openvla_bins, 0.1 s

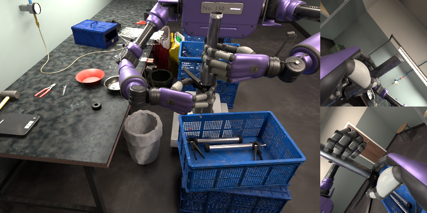R 211 -105 1149, 71 -40 58, 69 56 -45, 91, tips 24 29 217, 42 141 219, 10 151 218, -17 75 98, -39 73 89. L 237 -262 1002, -65 -49 58, 76 -38 53, 44, tips 26 -46 217, 37 -116 219, 7 -116 219, -22 -115 213, -49 -116 191. Camera 1635, 0 -79 -62

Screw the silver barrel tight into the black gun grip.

127 129 127 128 118 121 116 128 128 128 128 128 128 128 128 128 128 128 128 128 128 128 128 129 128 127 141 138 41 128 128 128 128 128 128 128 128 128 128 128 128 128 128 128
